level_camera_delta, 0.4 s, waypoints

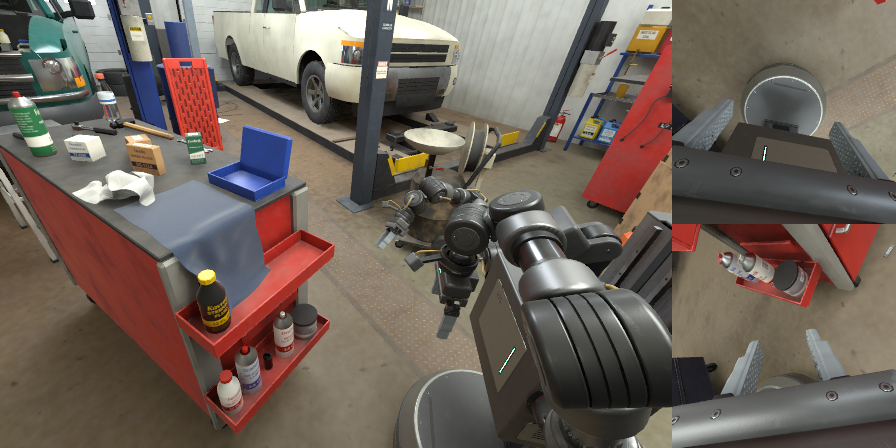R 203 679 904, -61 66 -44, -7 51 86, 50. L 248 493 438, 0 100 0, 18 0 98, 110. Camera 1368, 3 55 84, 100 -5 0

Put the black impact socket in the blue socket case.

R432612452487518538500 L500500500
